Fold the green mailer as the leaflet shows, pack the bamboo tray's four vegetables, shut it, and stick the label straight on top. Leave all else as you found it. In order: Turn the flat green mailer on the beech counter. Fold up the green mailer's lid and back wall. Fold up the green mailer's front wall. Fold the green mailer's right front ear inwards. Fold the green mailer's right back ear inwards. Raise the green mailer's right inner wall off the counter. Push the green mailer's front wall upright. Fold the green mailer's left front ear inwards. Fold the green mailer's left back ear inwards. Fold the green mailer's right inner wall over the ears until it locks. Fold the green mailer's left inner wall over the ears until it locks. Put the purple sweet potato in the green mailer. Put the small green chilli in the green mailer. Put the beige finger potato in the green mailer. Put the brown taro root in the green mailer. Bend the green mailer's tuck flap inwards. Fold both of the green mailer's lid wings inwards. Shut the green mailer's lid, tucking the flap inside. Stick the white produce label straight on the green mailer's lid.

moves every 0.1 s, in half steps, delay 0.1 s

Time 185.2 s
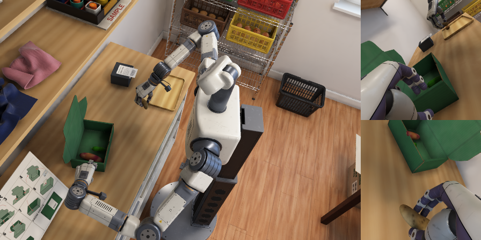C552 R503849533503600503419504441024t515525624i523565625m506565625r490542556l478542551e577783600 L458848424502590543494543410034t515478624i523429625m506428626r490460566l479461559e527821353

R393496399498448501500e372656439
R393498397498448501500
R393498399498448501500
R392498401498448501500
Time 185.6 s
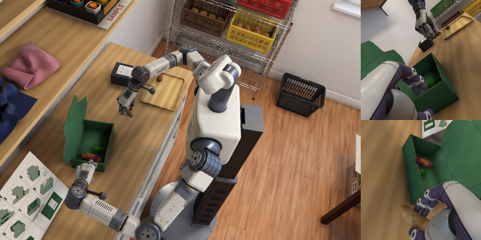C552 R482849514502600502444503417024t515525624i523565625m506565625r490542556l478542551e551809586 L458848424503590543494543410034t515478624i523429625m506428626r490460566l479461559e527821353

R394498401498450501500
R394498401498450501500
R395500404498452501500
R406522417498458501500
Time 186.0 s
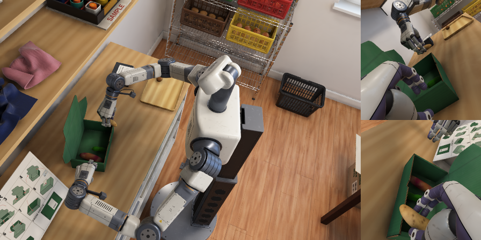C552 R462849495501600501476501403024t515525624i523565625m506565625r490542556l478542551e525813564 L458848424502590543494543410034t515478624i523429625m506428626r490460566l479461559e527821353

R424550436499468502500t500515496r500501500
R452580464499480502500
R472596488
R489594501
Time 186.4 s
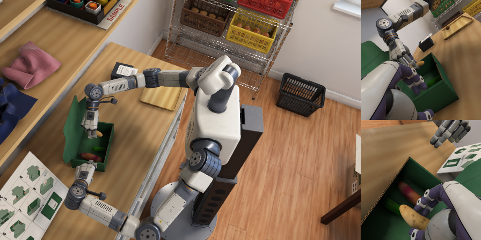C552 R449859483501600500496500400024t514526624i523565625m506565625r490543556l478542551e515815548 L458848424503590543494544410034t515478624i523429625m506428626r490460566l479461559e527821353

R495576505
R498560501
R500550500
R502534501
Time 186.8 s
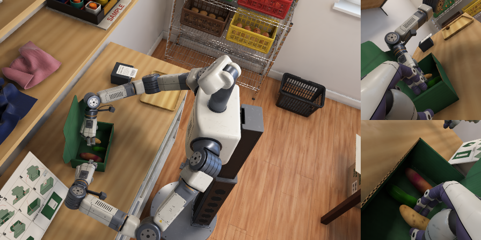C552 R448873483501600500496500400024t514526624i523565625m506565625r490543556l478542551e517819544 L458848424502590543494544410034t515478624i523429625m506428626r490460566l479461559e527821353

hold
hold
hold
R499502502t501512498i499494499m500494498
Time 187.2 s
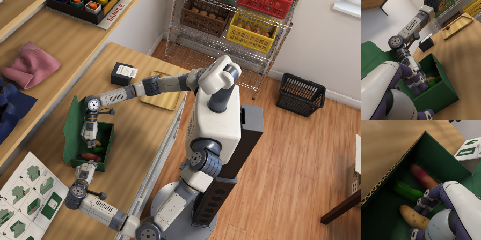C552 R448876483500600500496500400025t514525624i523565625m506565625r490543556l478542551e517820544 L458848424502590544494544410034t515478624i523429625m506428626r490460566l479461559e527821353

Rt500505499i500498499m500497499
Rt500499500i500501500m500501500
R499498502t500497500i500503500m500503500
R502468501t500496500i500505500m500505500
R504430501t500486500i500515500m500516500r500498503l500499503e495476528
R507394504t501484500i500518500m500519500r500497504
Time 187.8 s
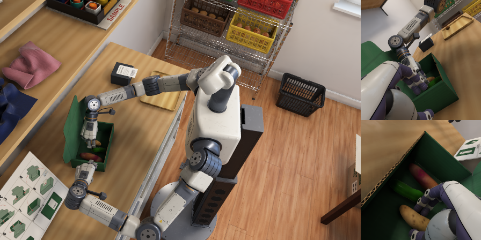C552 R448873483500600500496500400032t514522624i523569625m506569625r490543556l478542551e517818546 L458848424503590544494544410034t515478624i523429625m506428626r490460566l479461559e527821353

R515382514501502498500t501488500m500514500r500498506l501498506
R530398543501508498500r500499505l501499504
R541426577500514500500l500500503
R555456602500518500500r500500502l500500502
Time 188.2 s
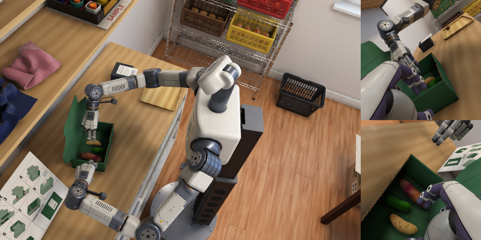C552 R452852488500600501492501400063t515508624i523585625m506586626r490540563l478540556e520813558 L458848424503590544494544410034t515478624i523429625m506428626r490460566l479461559e527821353

R561470612498524499500r500500502
R570488616499534498500r500500502
R577500622501542498500r500500502l501500501e622476607
R584510628501548498500e639460606
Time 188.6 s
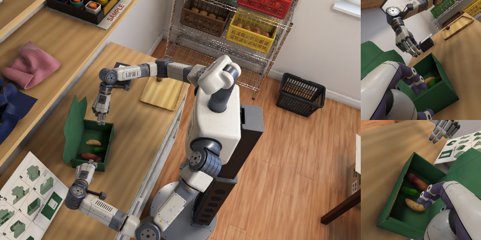C552 R464847510500600500474500404063t515507624i523585625m506586626r490540565l478540558e539810578 L458848424502590544494544410034t515478624i523429625m506428626r490460566l479461559e527822353

R584514628500550500500
R584516628500552500500l500499501
R584516628501552498500
R584514628501552498500
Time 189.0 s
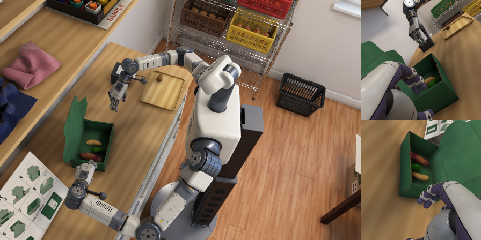C552 R480850536500600500443500418063t515507624i523585625m506586626r490540566l479539559e567796595 L458848425502590544494544410034t515478624i523429625m506428626r490460566l479461559e527821353

R584514628501552498500
R586514629500552500500
R584514626500550500500
R582514628502550501500e541356486
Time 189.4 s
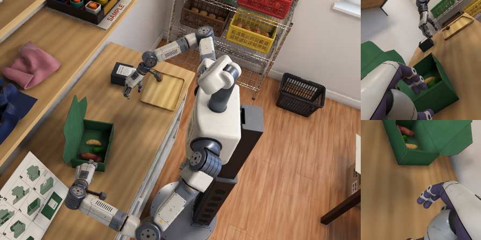C552 R496853560501600499418500443063t515507624i523585625m506586626r490540566l478539560e583763601 L458848424502590544494544410034t515478624i523429625m506428626r490460566l479461559e527821353

R579514629502552501500e540404482
R581514631502554501500
R584514632502552501500
R587516631501552498500
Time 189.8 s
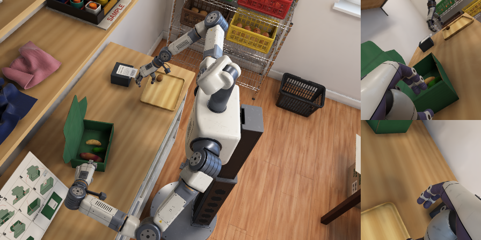C552 R511855585500600500403500475063t515507624i523585625m506586626r490540566l478539560e594749597 L458848424502590544494544410034t515478624i523429625m506428626r490460566l479461559e527821353

R586516627501550498500
R578516616501548498500
R568514601500540500500
R544508561500526500500
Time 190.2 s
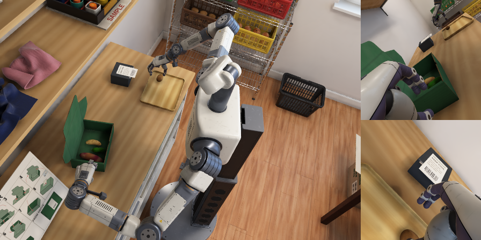C552 R527858610500600500400500508063t515507624i523585625m506586626r490540566l478539560e606751595 L458848424502590544494544410034t515478624i523429625m506428626r490460566l479461559e527821353

R518504526
R503502503
hold
hold
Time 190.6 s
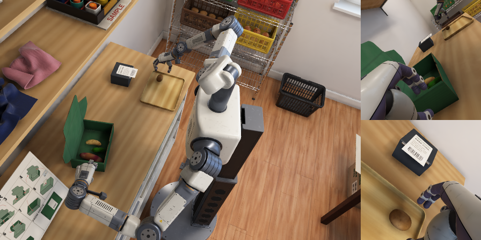C552 R531859615500600500401500516063t515507624i523585625m506586626r490540566l478539560e608752594 L458848424502590544494544410034t515478624i523429625m506428626r490460566l479461559e527821353

R491524494501506498500
R485550488500514500500
R483564485500514500500
R486556490502512501500
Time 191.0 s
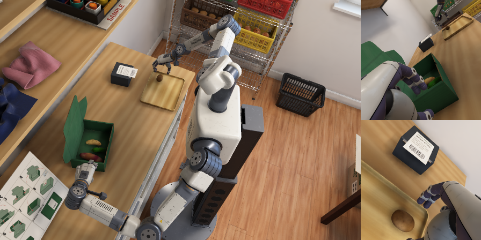C552 R529865613500600499402501521063t515507624i523585625m506586626r490540566l478539560e600753597 L458848424502590544494544410034t515478624i523429625m506428626r490460566l479461559e527821353

R493548496
R501542498
R500526500500500500500
hold
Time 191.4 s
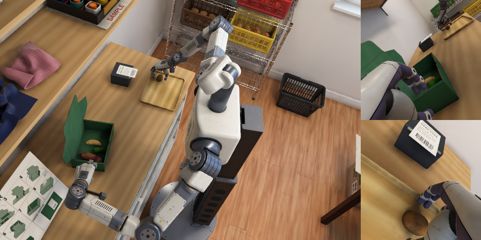C552 R528874613500600500403500525063t515507624i523585625m506586626r490540566l478539560e595758599 L458848424502590544494544410034t515478624i523429625m506428626r490460566l479461559e527821353

R500502500
hold
hold
Rt500505500i500495500m500495500
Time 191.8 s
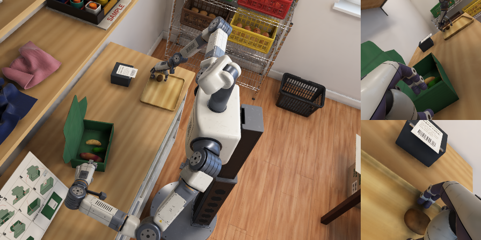C552 R528875613501600500403501525063t515507624i523585625m506586626r490540566l478539560e595758599 L458848424502590544494544410034t515478624i523429625m506428626r490460566l479461559e527821353

hold
Rt500505500i500495500m500495500
Rt500504500i500495500m500495500
Rt500504500i500495500m500495500
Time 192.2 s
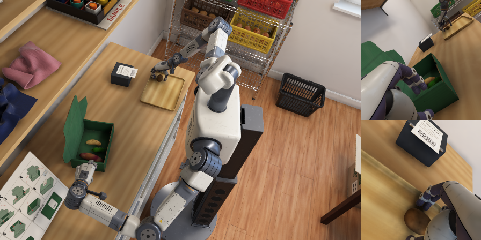C552 R528875613501600500403501525052t515513624i523580625m506580626r490540566l478539560e595758599 L458848424503590544494544410034t515478624i523429625m506428626r490460566l479461559e527821353

Rt500504500i500495500m500494500
Rt500504500i500495500m500494500
Rt500504500i500495500m500494500
Rt500504500i500495500m500494500
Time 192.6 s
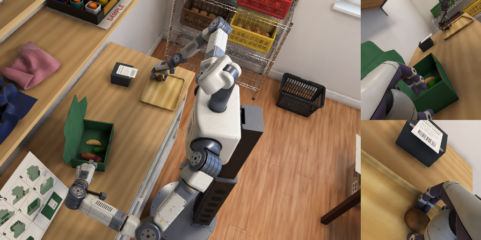C552 R528875613501600500403501525040t515517624i523573625m506572626r490540566l478539560e595758599 L458848424502590544494544410034t515478624i523429625m506428626r490460566l479461559e527821353

Rt500504500i500495500m500494500
Rt500505500i500495500m500494500
Rt499500500i500495500m500500499
Rt500504500i500499500m500498499
